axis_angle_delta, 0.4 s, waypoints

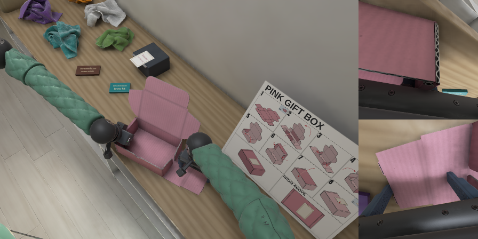R 715 -251 14, 0 3 -100, -15 99 3, 110. L 669 61 23, 51 8 -86, -15 99 1, 11. Base. Camera 311 -502 1037, 45 36 -82, 63 -78 0

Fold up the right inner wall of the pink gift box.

right position: 0.0 0.5 2.3; rotation: 0.99 0.13 -0.02 6.6; gripper: 11.0
left position: 0.0 -0.1 -0.8; rotation: 0.09 -1.00 0.02 1.3; gripper: 0.8
base: 0.0 0.0 0.0
